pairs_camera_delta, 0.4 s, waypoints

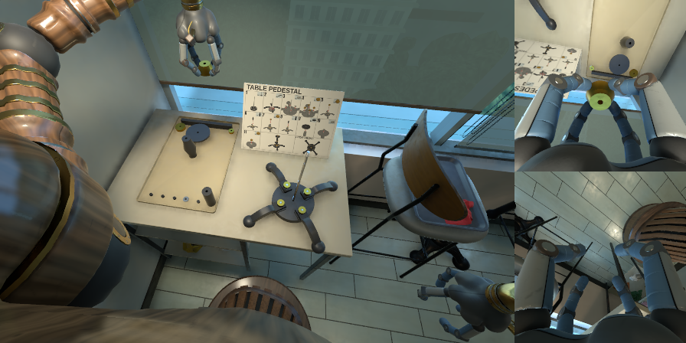R 558 393 657, 0 55 84, -95 -26 17, 80, tips 0 -50 179, 50 0 179, 0 50 179, -50 0 179. L -180 -363 761, -1 54 84, -70 60 -39, 49, tips 0 34 178, 35 -1 177, -1 -35 177, -35 1 178. Base. Camera 1699, 0 -55 -84

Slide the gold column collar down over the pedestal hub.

R: position x=+0 y=+0 z=+0 rotation rx=+0.0 ry=-0.1 rz=+0.0 grip=-1 thumb thumb_x=+0 thumb_y=+0 thumb_z=+0 index index_x=+0 index_y=+0 index_z=+0 middle middle_x=+0 middle_y=+0 middle_z=+0 ring ring_x=+0 ring_y=+0 ring_z=+0 | L: position x=+140 y=+52 z=-34 rotation rx=-0.4 ry=-4.7 rz=-8.3 grip=-15 thumb thumb_x=+0 thumb_y=-21 thumb_z=-10 index index_x=-24 index_y=+1 index_z=-12 middle middle_x=-2 middle_y=+27 middle_z=-14 ring ring_x=+28 ring_y=+0 ring_z=-15 | base forward=+0 left=+0 turn_left=+0.0
